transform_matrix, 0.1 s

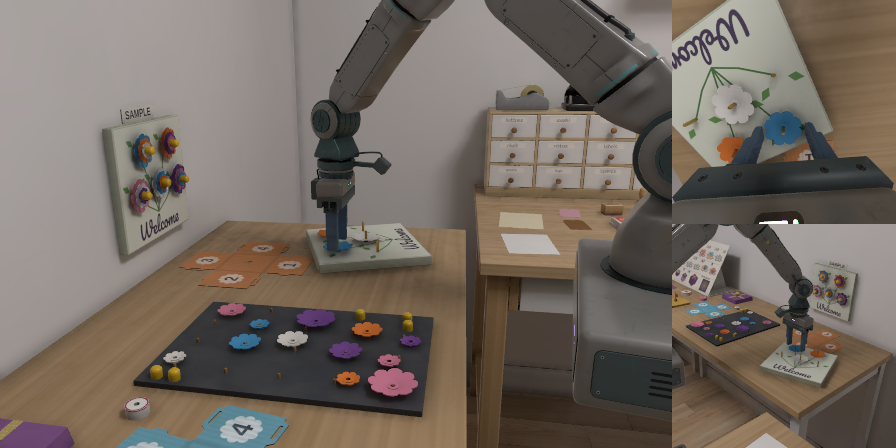R 587 -130 845, 1 0 -100, -14 99 0, 59. Base. Camera 199 814 1175, 37 -89 -28, -93 -38 -2
matrix: -0.990 -0.144 0.011 0.587 -0.144 0.990 -0.002 -0.130 -0.010 -0.003 -1.000 0.845; gripper: 0.059
base: 0.000 0.000 0.000

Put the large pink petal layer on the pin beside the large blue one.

matrix: -0.994 -0.109 0.011 0.576 -0.109 0.994 -0.002 -0.111 -0.010 -0.003 -1.000 0.861
